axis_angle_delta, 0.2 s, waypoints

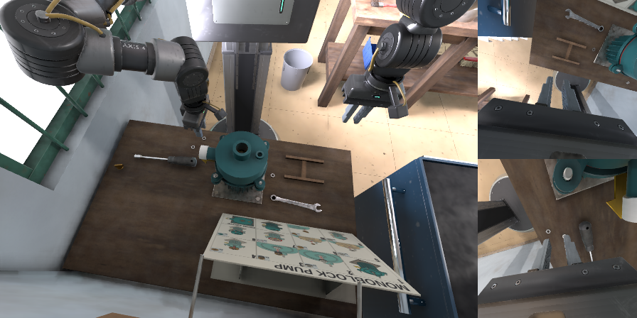R 343 -158 119, 0 -1 -100, 97 -23 0, 26. L 409 259 282, -1 0 -100, -11 -99 0, 19. Base. Camera 770 -37 758, -45 1 -89, -1 100 1

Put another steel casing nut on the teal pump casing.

right position: -2.5 -0.4 -4.1; rotation: 0.02 0.00 1.00 18.7
left position: 0.0 0.0 0.0
base: 0.0 0.0 0.0
